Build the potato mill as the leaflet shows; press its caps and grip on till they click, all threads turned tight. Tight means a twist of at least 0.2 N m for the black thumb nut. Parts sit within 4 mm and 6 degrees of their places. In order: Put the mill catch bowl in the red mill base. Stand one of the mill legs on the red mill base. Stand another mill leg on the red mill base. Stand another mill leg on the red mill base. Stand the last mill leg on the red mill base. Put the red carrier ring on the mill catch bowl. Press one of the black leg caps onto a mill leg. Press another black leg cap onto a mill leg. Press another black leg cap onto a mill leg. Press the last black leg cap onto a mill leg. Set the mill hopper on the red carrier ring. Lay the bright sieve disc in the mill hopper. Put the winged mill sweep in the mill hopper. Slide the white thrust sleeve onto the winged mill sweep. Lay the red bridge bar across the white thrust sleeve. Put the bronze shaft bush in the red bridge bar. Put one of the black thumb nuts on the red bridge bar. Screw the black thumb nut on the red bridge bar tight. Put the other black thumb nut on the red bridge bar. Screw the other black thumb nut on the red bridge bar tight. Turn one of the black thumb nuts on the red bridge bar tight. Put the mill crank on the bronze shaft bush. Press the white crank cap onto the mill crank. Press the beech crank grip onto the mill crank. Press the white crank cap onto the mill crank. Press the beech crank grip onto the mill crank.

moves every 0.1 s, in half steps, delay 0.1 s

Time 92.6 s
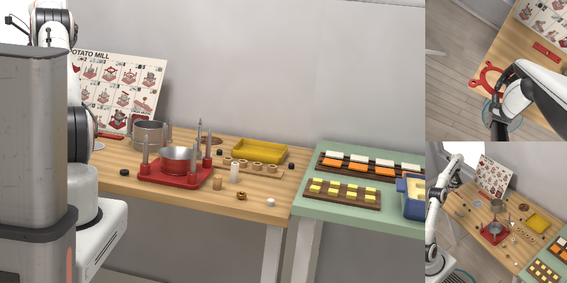C517 R352605665465563431518577561002t524550654i526583659m509564589r486561580l470558573e407540589

Rl502498502
Rr499500499l501498503
Rt503516493l501498503
Rl502498502
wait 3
R516486495
R530476491
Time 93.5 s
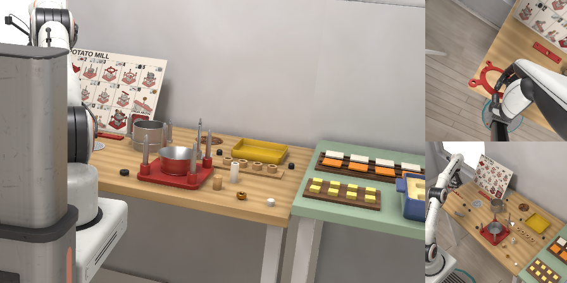C517 R352605665465563431518577561002t524550654i526583659m509564589r485561580l471555576e407540589

R544468490
R553470486
R566468484
R578466483
R586466481
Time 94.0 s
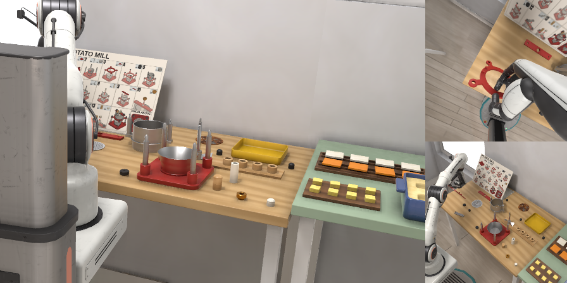C517 R365598663465563431518577562002t525550654i526583659m509564589r485561580l471555576e413531584

R592464477502498501500
R594464478
R596466479
R597470478
R597468478
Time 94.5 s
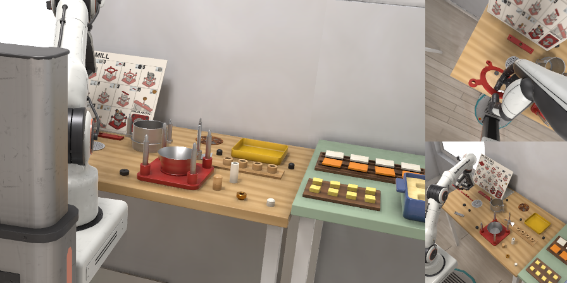C517 R389590658464564432517576562002t525550654i526583659m509564589r485561580l471555576e424520576

R598470479
R598470479
R598472479500500500500
R599472477
R599474477500498500500
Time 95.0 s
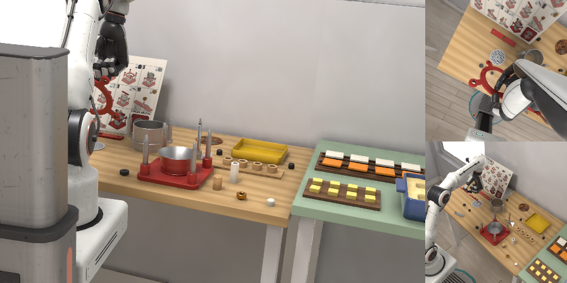C517 R415582653464564432517576563002t525550654i526583659m509564589r485561580l471555576e434514570

R598474479
R598476479
R601476478
R598478479499498502500
R597480478
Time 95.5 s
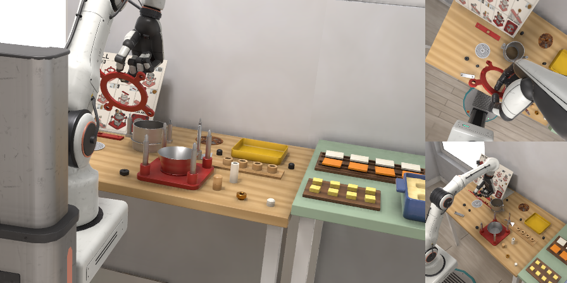C517 R442576647464564432517576563002t525550654i526583659m509564589r485561580l471555576e443512567

R601482478
R597484478
R594488478
R588492480
R580496482
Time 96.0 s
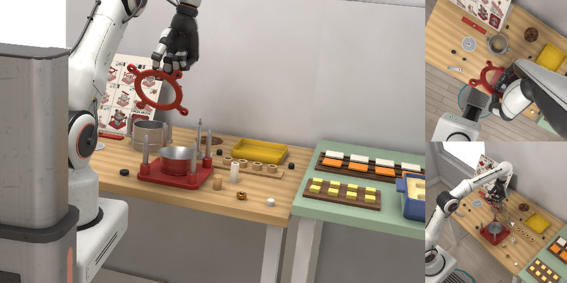C517 R469572642463564432516576563002t525550654i526583659m509564589r485561580l471555576e453515567

R569500483
R553508486500500500500
R541514488
R527518492500498500500
R519514494
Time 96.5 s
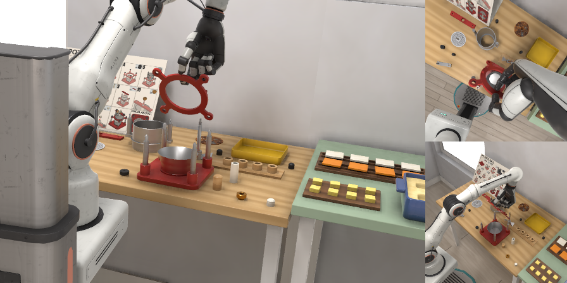C517 R486573638463563432516576562002t525550654i526583659m509564589r485561580l471555576e460519569

R508506498
R501500498
hold
hold
hold
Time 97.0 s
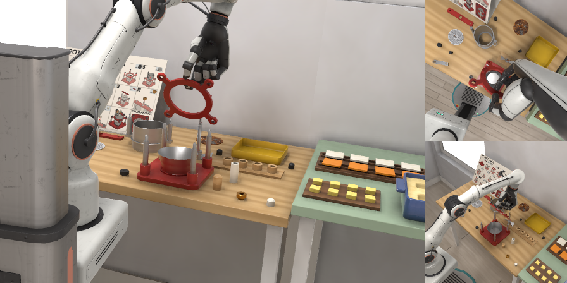C517 R489576638463563432515577562002t525550654i526583659m509564589r485561580l471555576e462519569

hold
hold
hold
R499498497
hold
R496498498
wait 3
R499504497502500501500
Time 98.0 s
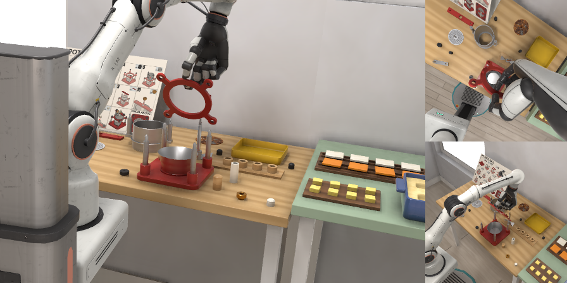C517 R488576638463563432515577562002t525550654i526583659m509564589r485561580l471555576e461519569

R497512496
R497514496
R497512496502498501500
R497510496
R499510497
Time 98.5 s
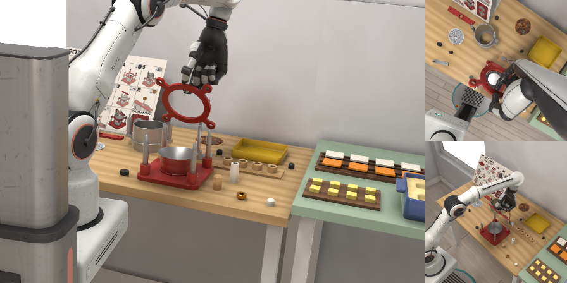C517 R488580637463563431513577563002t525550654i526583659m509564589r485561580l471555576e461519568

R499510497503500499500
R497510494
R497506489505500498500
R497504485509500496500
R494502481514500496500
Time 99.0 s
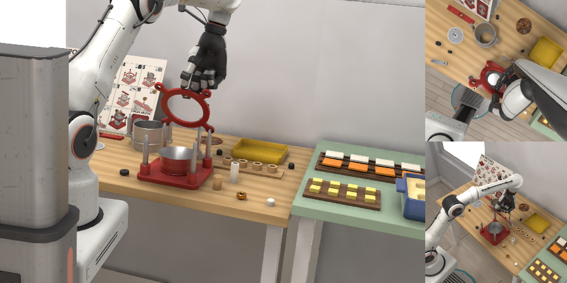C517 R487583636464565433514575565002t525550654i526583659m509564589r485561580l471555576e460517566

R493504480516500495500
R494508478519502494500
R492510477520502493500
R493510476520500493500
R493510476522500494500
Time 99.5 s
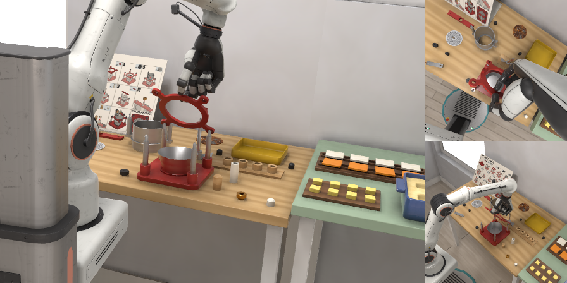C517 R486586631467575443517564575002t525550654i526583659m509564589r485561580l471555576e455507554

R493512476524500493500
R493514476524500493500
R495514477522500494500
R495514479520500493500
R494514481518502492500
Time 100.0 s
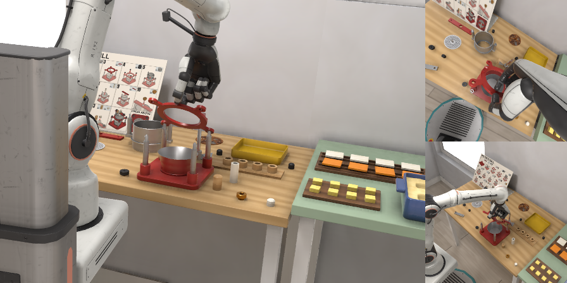C517 R485592626471587459520547586002t525550654i526583659m509564589r485561580l471555576e447500539

R494516481519502494500
R496516482519500494500
R496518482520500493500
R493520483522500494500
R494522481523500492500
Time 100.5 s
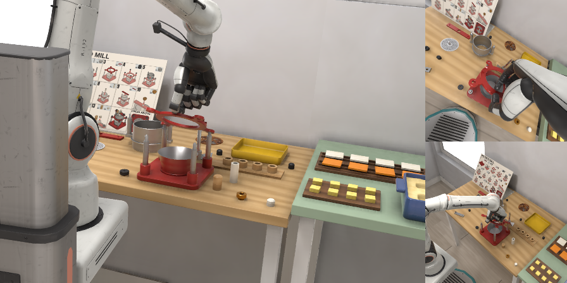C517 R484598623477594475522530593002t525550654i526583659m509564589r485561580l471555576e440496528

R498522483520500493500
R496520486519500494500
R497520489518500496500
R497520489516500495500
R497522489516500495500
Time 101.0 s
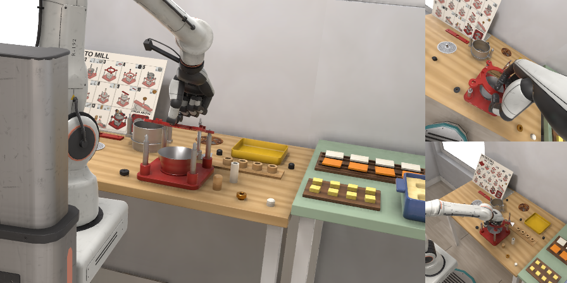C517 R483604620482598492523512597002t525550654i526583659m509564589r485561580l471555576e434495519

R499520490516500495500
R499512493
hold
hold
R500498500
hold
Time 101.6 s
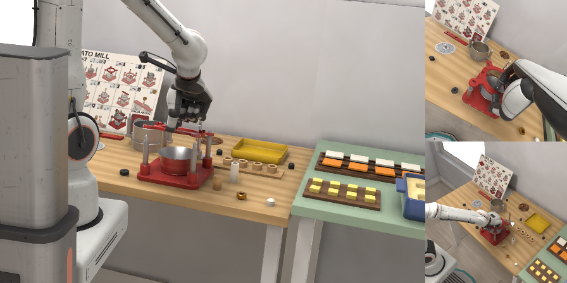C517 R483608619484599500523503597002t525550654i526583659m509564589r485561580l471555576e432495516

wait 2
R498498499501500498500
R499502497504500497500
R497506496506500497500
R497508496506500497500
R497510496507500495500
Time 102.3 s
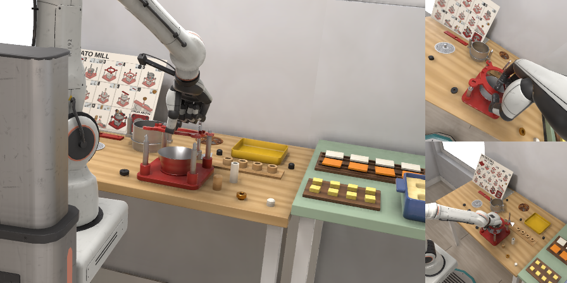C517 R483609619485599502523501597002t525550654i526583659m509564589r485561580l471555576e432495516

R500510496507500495500
R500508496506502497500
R498506495508502498500
R498508495510500499500
R498510495511500497500
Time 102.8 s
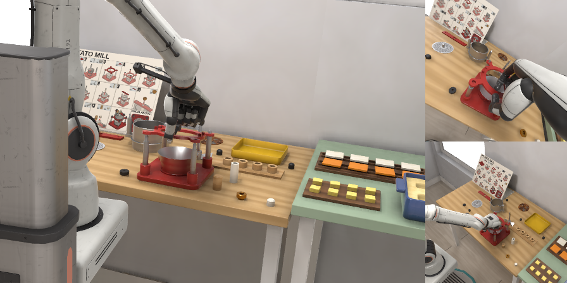C517 R483612619489599508523494597002t525550654i526583659m509564589r485561580l471555576e431495514

R499510497509500496500
R499510497509500496500
R500510496510500499500
R498510495510500499500
R499506497508500498500
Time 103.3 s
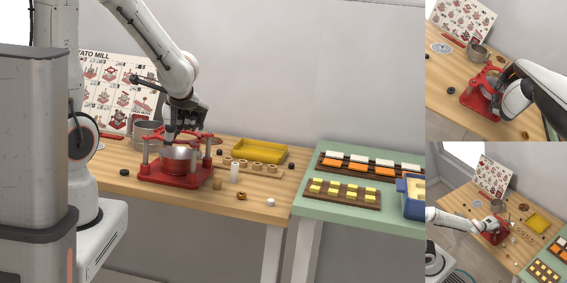C517 R483615618491598517523485596002t525550654i526583659m509564589r485561580l471555576e430495514

R501504498
R501502498503500499500
hold
hold
hold
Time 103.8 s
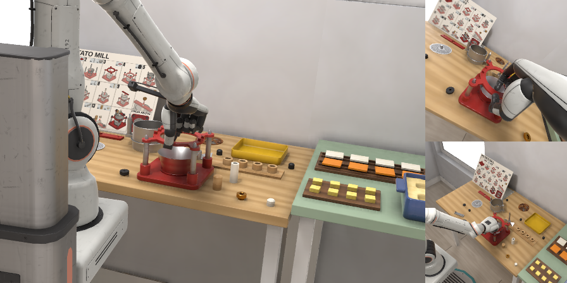C517 R483617618492597521523481596002t525550654i526583659m509564589r485561580l471555576e431495515

hold
hold
R500498500
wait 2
Rt502512495i503483489l500499501
Rt501504499i501494497l500500501
Rt500499500i500501500r500500499l500501500
Rt500498500i500502500r501500500l501501500
R500500500t500497500i500503500r501500500l501500500
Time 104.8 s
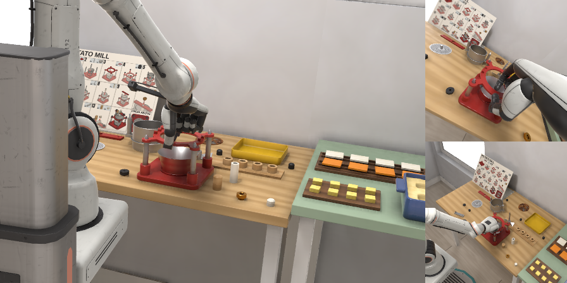C517 R483616618492597521523481596003t525549654i526583659m509564589r486561580l469555576e431495515

Rt500495500i499506499m500499503r500499502l501500502
Rt499490501i498510499m500499508r499499505
Ri498509499m500499508r499498505l500501505
Rt500495500i499505499m499500509r500496506l500501505
Rt500499500m499500508r500497506
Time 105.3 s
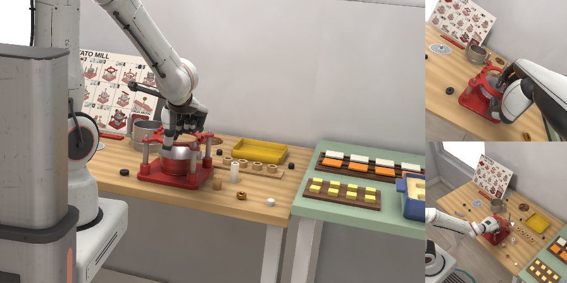C517 R483617619492597521523481596018t524539655i524594657m509562597r486559585l469555580e431495515

Rm500500507r500498505l501500503
Rm500500503l501500502
Rm500500502r500500503l501500502
hold
R498496499r500501502
R498490499r500501502
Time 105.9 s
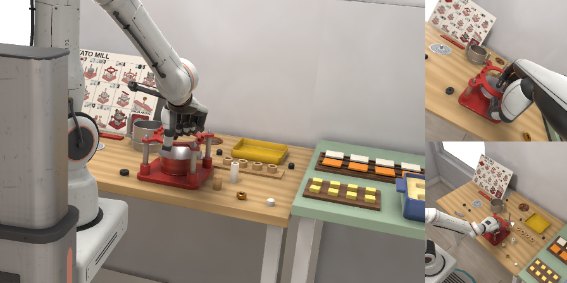C517 R483617619492597521523481596018t524539655i524595657m509562605r486556592l470555585e431495515

R500482500
R502478501
R500482500
hold
R500496500
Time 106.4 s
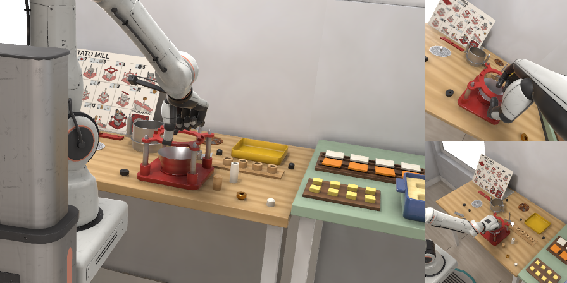C517 R483612618492597521523481596018t524539655i524595657m509562605r486557594l470556585e429495512

hold
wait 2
Rt500496505i500504506m500500506
Rt500482517i497522518m499503527
Rt501463522i504540521m497532559
Rt501456514i508544511m500576562
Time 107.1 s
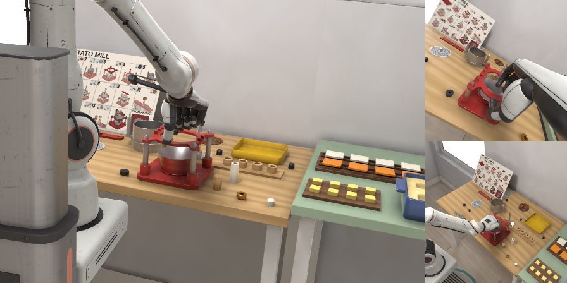C517 R483612619492597521523481596028t524532662i523603666m509561616r486557594l470556585e428495512

Rt498466503i509525502m501573540
Rt497483498i506508499m503552511
Rt497493498i503505499m501521500
Ri502504499
hold
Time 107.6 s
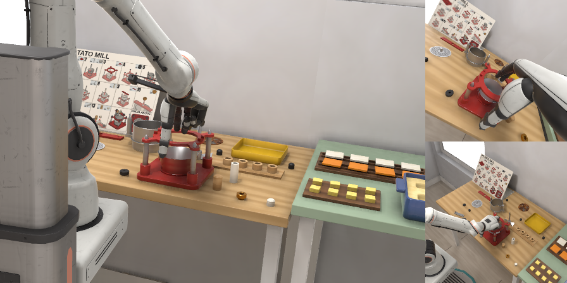C517 R483612619492597521523481596136t522486676i533646678m509646678r486557594l470556585e428495512

hold
hold
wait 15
R500470504498504499500t500509502i500494501m500496500
R499440515498506499500t500515502i500488501m500491500
R494424536496508498500t500517501i500486500m500488500
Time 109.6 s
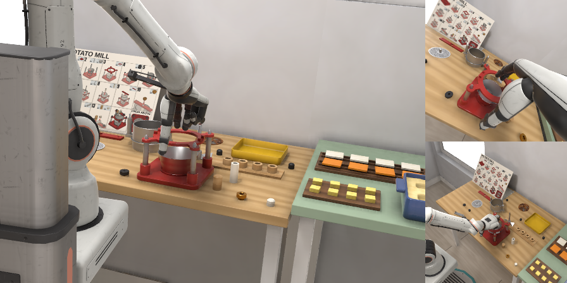C517 R482608619493598521524481595135t521489676i534644678m509646678r486557594l470555585e427495511

R491428554494508499500t500512500i500488500m500488500
R490440577496508500500t500510500i500488500m500488500
R489458592496510500500t500512500i500487500m500488500
R485476601496510500500t500513500i500488500m500488500
R483488607498510499500t500511500i500488500m500488500
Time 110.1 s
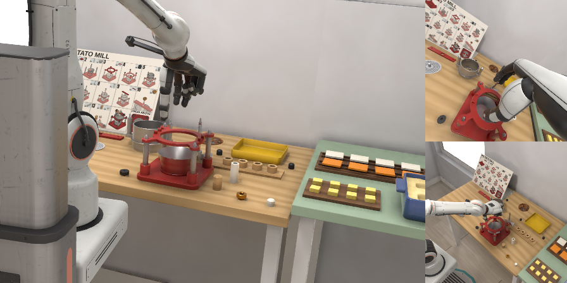C517 R480593638495599516532487594092t522511677i534622678m508626678r486557594l470555585e429495511

R482500609498510499500t500509500i500488500m500488500
R482508611498510499500t500509500i500488500m501488500
R482516609498510499500t500509500i500488500m501488500
R484522605498510499500t500509500i500488500m500488500
R485528603498512499500t500509500i500495500m500488500
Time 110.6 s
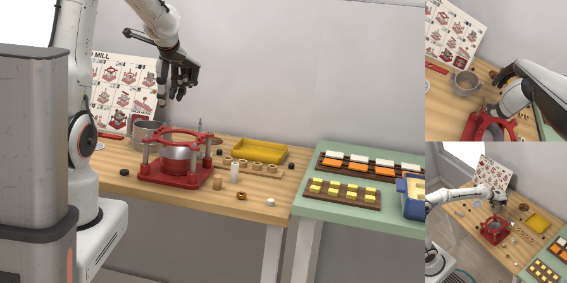C517 R475595667497599511541491591057t522526677i534603678m509607678r486557594l470555585e438497534

R485534603498512499500t500509500i500495500m500495500
R484538601498510499500t500503500m500495500
R486540597499510497500t500504500
R488546596499512497500t500504499i500498499m500496499r500500499l500500499
R488550594496512498500t500501500i501500500m500499500r500500499l501500500
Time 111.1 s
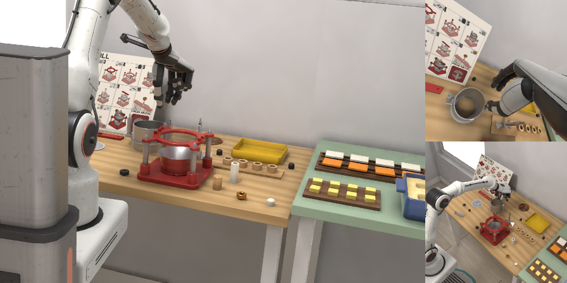C517 R471604695498600506550495587039t522535677i534596678m509596678r486557594l470555585e441508561

R488556594496510498500t500501500i500501500r499500500l501500500
R488560589498510499500r500500501
R489568583498510499500
R493574576499510497500
R494570556499510497500
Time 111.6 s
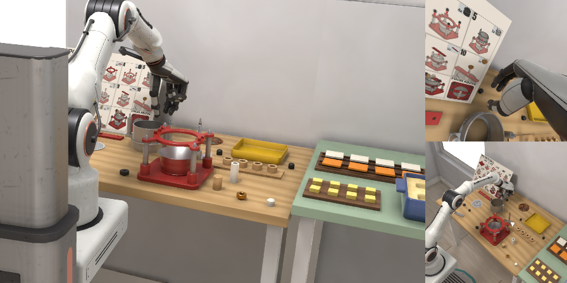C517 R467620720499600501558499581037t522537677i534596678m509596678r486557594l470555585e441531587

R496564537498508499500
R499552522500506500500
R501538510
R501518503
R501506498501500498500
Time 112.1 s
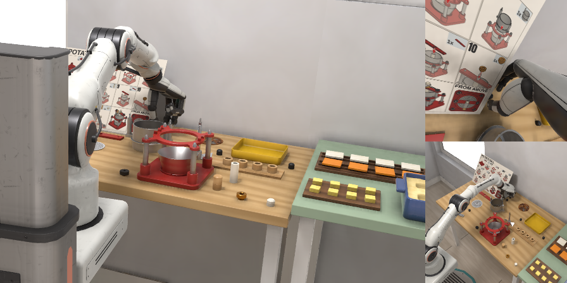C517 R467634728500600500562500578037t522537677i534596678m509596678r486557594l470555585e440551598

hold
R499500497
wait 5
R502498496
hold
R502496496
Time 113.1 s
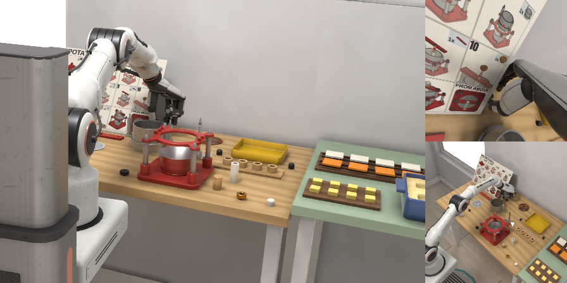C517 R467635728501600500562500578037t522537677i534596678m509596678r486557594l470555585e440551598

hold
hold
R502508496t500501500i500499500m500499500
R504516497501502503500t500503500r500500499
R504520497t500508498i500497499m500497499r500500497l500500498
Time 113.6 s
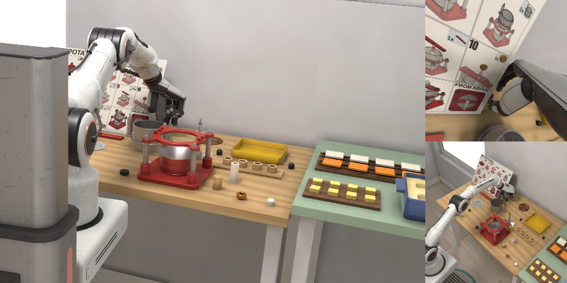C517 R467636728501600500562500578036t522538677i534596678m509595678r486557594l470555585e440551598

R501518498t500501500i500500501m500499500r499500500l499500500
R499516497t500498500i500499500r500500501l500500501
R499512497l500500501
R501504498i500499500l501500500
R501500498
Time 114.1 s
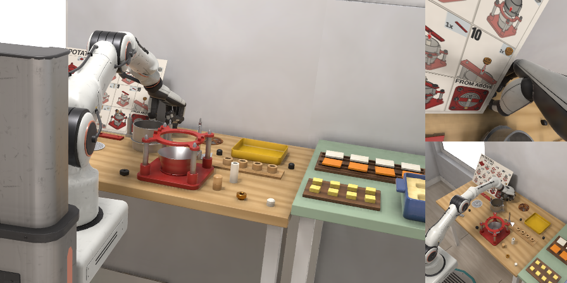C517 R467641728500600500563500578034t522539676i533594678m509594678r486557594l470555585e440553598

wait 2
Rt500504500i500495500m500495500
hold
Rt500504500i500494500m500495500
Rt500503500i500494500m500495500
Rt500503500i500494500m500495500
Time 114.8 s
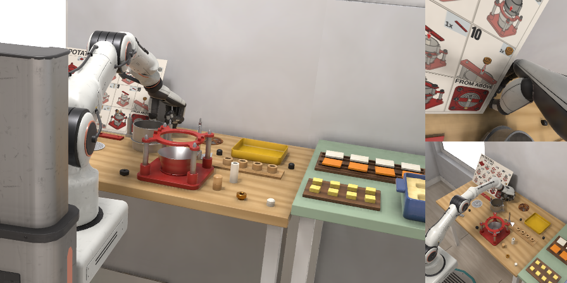C517 R467641728500600500563500578024t522543676i534588678m509588678r486557594l470555585e440553599

Rt500503500i500494499m500495500
Rt499504500i500494499m500495500
Rt499504500i500495500m500495500
Rt500504500i500496500m500495500
Rt500501500i499500500m500499500
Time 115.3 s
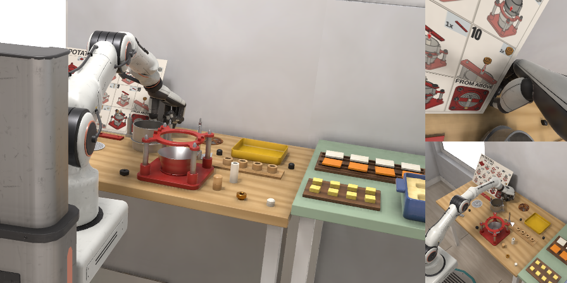C517 R467640728500600500563500578013t521547677i534580678m509581678r486557594l470555585e440553599

Rt501513496i499495498m499494497r500500498l500500498
Rt503526491i498490496m499489494r500500496l501500496
Rt504534486i497485493m499484491r500500496
Rt503532487i497485493r500500496l501501496
Rt503532488i496484494m499484492r500500496l501501496
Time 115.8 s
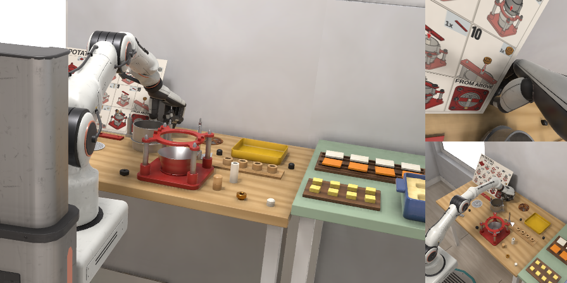C517 R467641728500600500563500578008t522550676i534579677m509580678r486557590l470556581e440553599

Rm499483492r500500496
Rr500501496l500501497
Rr499501496l500501497
hold
R500484496i497483493r499501497l500501497
